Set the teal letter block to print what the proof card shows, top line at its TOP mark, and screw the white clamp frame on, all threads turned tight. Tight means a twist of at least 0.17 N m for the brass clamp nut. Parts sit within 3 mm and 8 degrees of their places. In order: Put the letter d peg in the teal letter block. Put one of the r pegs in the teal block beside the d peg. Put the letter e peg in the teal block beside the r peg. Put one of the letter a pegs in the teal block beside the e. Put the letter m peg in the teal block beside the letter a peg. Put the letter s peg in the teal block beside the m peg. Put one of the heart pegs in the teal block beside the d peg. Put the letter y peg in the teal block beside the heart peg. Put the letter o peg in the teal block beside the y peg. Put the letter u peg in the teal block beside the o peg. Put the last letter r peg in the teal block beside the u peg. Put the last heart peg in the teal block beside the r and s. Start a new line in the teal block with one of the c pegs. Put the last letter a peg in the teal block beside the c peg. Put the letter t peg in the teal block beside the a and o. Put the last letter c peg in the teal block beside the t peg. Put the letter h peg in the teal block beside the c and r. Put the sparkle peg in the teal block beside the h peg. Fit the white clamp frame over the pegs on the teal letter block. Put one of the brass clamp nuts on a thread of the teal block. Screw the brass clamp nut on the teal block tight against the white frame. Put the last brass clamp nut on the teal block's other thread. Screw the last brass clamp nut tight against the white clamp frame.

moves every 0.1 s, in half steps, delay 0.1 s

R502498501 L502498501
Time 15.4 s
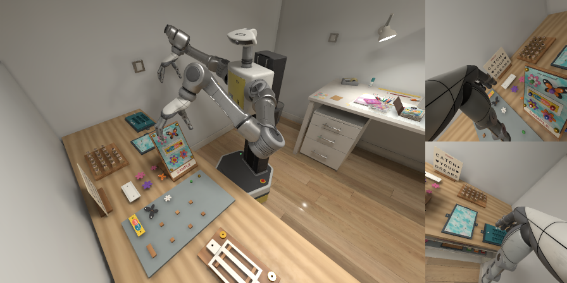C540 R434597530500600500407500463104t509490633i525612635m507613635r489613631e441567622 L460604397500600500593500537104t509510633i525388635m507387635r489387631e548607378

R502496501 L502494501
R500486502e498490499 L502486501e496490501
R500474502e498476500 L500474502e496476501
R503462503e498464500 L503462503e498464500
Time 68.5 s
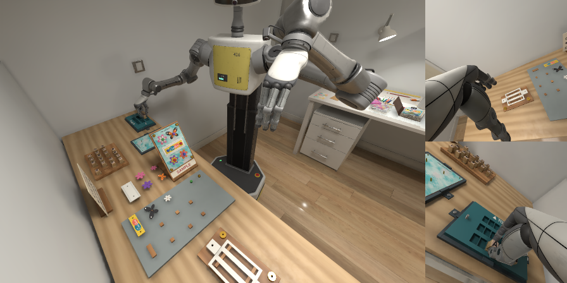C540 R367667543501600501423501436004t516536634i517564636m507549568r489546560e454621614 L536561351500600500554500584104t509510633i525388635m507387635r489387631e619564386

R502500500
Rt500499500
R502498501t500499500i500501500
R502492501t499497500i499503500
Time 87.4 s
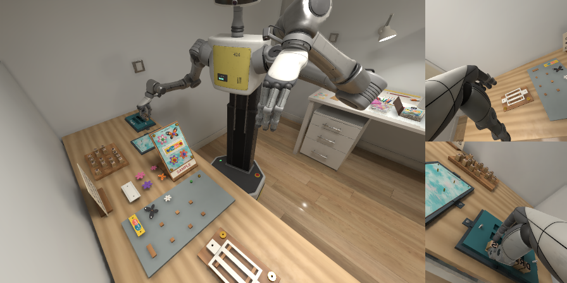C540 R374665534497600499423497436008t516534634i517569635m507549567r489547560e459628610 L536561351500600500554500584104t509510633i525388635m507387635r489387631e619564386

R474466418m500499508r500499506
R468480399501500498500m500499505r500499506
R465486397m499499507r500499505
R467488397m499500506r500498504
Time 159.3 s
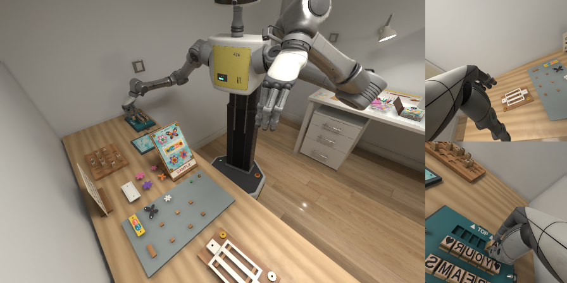C540 R347666539502600503422504438003t516537634i517565635m507548568r489547561e436620605 L536561351500600500554500584104t509510633i525388635m507387635r489387631e619564387

R502500501
hold
hold
R502502501
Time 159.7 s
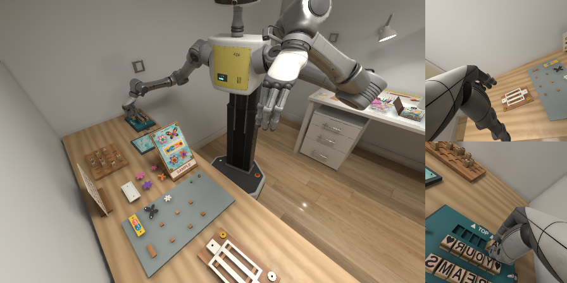C540 R347666539502600503422503438003t516537634i517565635m507548568r489547561e437621605 L536561351500600500554500584104t509510633i525388635m507387635r489387631e619564387

R502504501t501508498i501491498
R500504500501500498500t500503499i500497499
R498504499503500495500t500499500i500500499
R497502497506500492500i500501500
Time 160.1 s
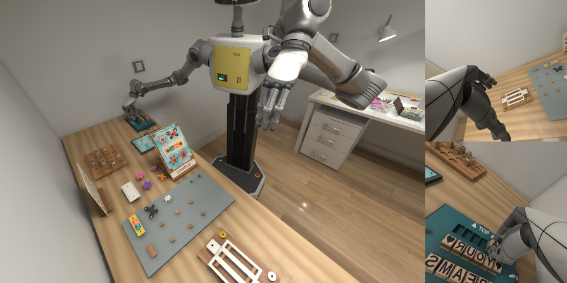C540 R347667539504600503422505438004t516536634i517566636m507548568r489547561e436621604 L536561351500600500554500584104t509510633i525388635m507387635r489387631e619564387

R497502497508500492500
R497498497507500494500t500499500i500501500
R500492498503500497500t500498500i500503500
R499468496
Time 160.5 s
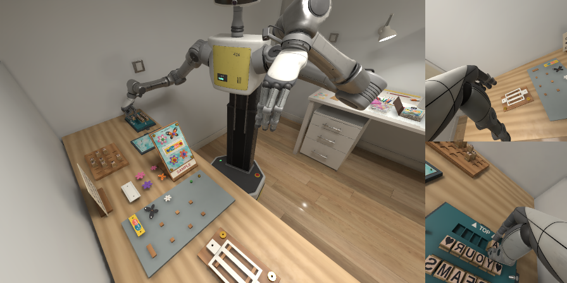C540 R347668538509599508422512438008t516533634i517567635m507548568r489547561e432619603 L536561351500600500554500584104t509510633i525388635m507387635r489387631e619564387

R499444486
R494448450498500500500m500500502r500499502
R490464414497498503500m500499505r500498505
R488480396m500499508r500499506
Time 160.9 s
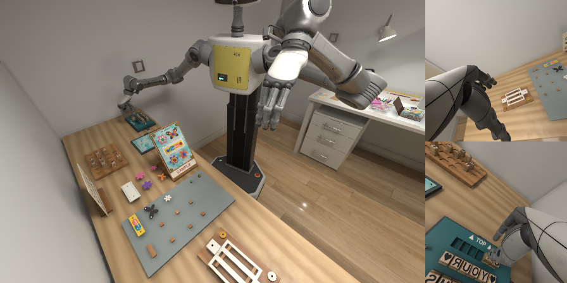C540 R345659531508599508422511438010t516533634i517570636m507548569r489546562e428616601 L536561351500600500554500584104t509510633i525388635m507387635r489387631e619564387

R487486392497500503500m500500506r500499506
R487488392497500503500t500499500m500500503r500499505
R487490394497498505500m500500502r500499504
R487490394497498505500m500500502
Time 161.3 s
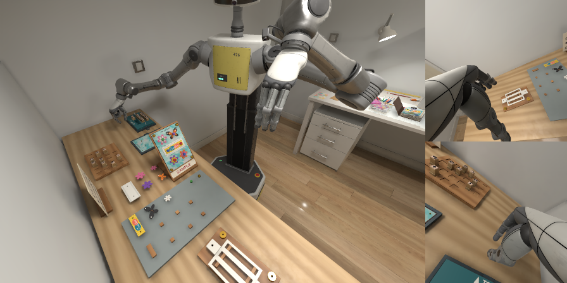C540 R342656507506600506423509437010t516532634i517570636m507547575r489544569e417619586 L536561351500600500554500584104t509510633i525388635m507387635r489387631e619564386

R487492394497500503500m500500502
R487494392495500503500m500500502
R487494392495498505500m500500502
R487494392m500500502
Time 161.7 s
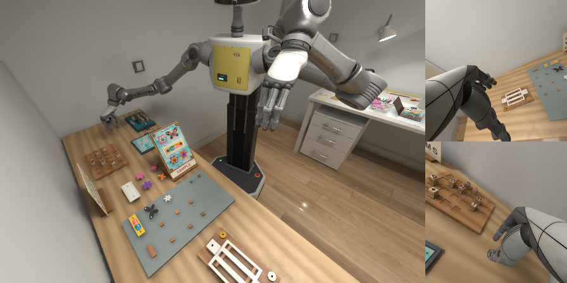C540 R338655483504600504423506437010t515532634i517570636m507547578r489544571e409622568 L536561351500600500554500584104t509510633i525388635m507387635r489387631e619564387

R487496392497500505500m500500502
R487500394495500505500
R489506400
R492516422497498503500
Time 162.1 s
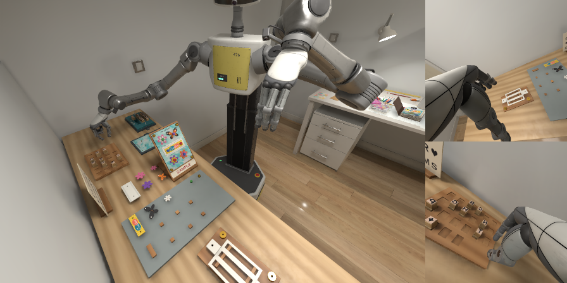C540 R335655459502600502423503436010t515532634i517570636m507547580r489544571e404622547 L536561351500600500554500584104t509510633i525388635m507387635r489387631e619564387

R495526444497498505500
R500536473
R501536496497500503500
R503524503
